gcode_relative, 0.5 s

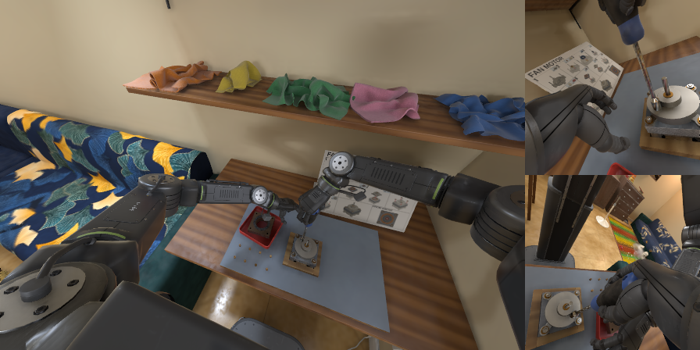R 460 -16 253, 0 -1 -100, -75 66 -1, 23, tips 13 18 104, 20 54 105, 6 54 105, -8 35 48, -18 34 43. L 517 37 127, -8 -32 -94, -58 78 -22, 49, tips 13 -8 104, 20 -70 106, 5 -70 105, -8 -34 55, -18 -33 50. Base. Camera 132 27 754, 66 23 -71, 33 -94 0

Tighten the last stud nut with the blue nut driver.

T1 G91 G1 X16.0 Y19.3 Z3.1 A0.0 B0.0 C0.0 S8.7
T1 M100 (little) -0.3 0.9 0.2
T2 G91 G1 X0.0 Y0.0 Z0.0 A0.0 B0.0 C0.0 S49.6
